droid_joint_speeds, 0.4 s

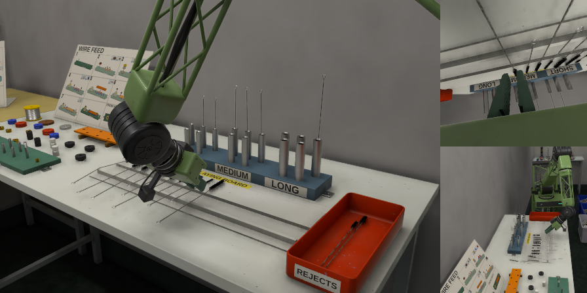R joints -5 47 105 -57 56 -34, 833 -94 821, -6 -70 -71, 100 -9 0, 14. Torso joints 562. Base. Camera 401 610 1206, 45 -83 -33, -88 -47 -1

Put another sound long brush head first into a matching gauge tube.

[0.00, 0.04, 0.00, -0.01, -0.01, 0.04, 0.87, 0.000, 0.000, 0.000, 0.000]
